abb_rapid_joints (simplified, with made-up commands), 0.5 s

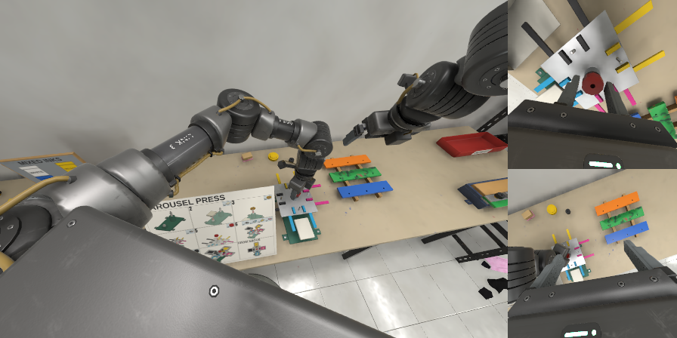R joints 121 27 -106 113 -70 -1 -26, 570 -154 404, 44 10 -89, 37 -93 8, 110. L joints 85 -6 -109 71 -71 1 59, 520 -17 119, 0 0 -100, 95 -33 0, 46. Torso joints 887. Base. Head 20 52. Camera 121 26 727, 58 21 -78, 34 -94 0
T_ROB_R: MoveAbsJ [120.5,26.5,-106.4,112.7,-69.7,-1.5,-26.1], v10, fine, tool0;
T_ROB_R: g_MoveTo 110.0;
T_ROB_L: MoveAbsJ [85.1,-6.2,-109.2,70.9,-70.7,1.3,59.2], v10, fine, tool0;
T_ROB_L: g_MoveTo 46.2;
Set_torso [887.4];
Set_base [0.0,0.0,0.0];
Set_head [20.1,51.7];

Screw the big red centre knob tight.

T_ROB_R: MoveAbsJ [120.1,26.5,-106.6,112.9,-69.5,-2.1,-25.9], v10, fine, tool0;
T_ROB_L: MoveAbsJ [84.3,-6.1,-109.0,70.4,-70.8,0.6,93.4], v10, fine, tool0;
T_ROB_L: g_MoveTo 7.4;
Set_torso [891.5];
Set_head [19.9,51.7];
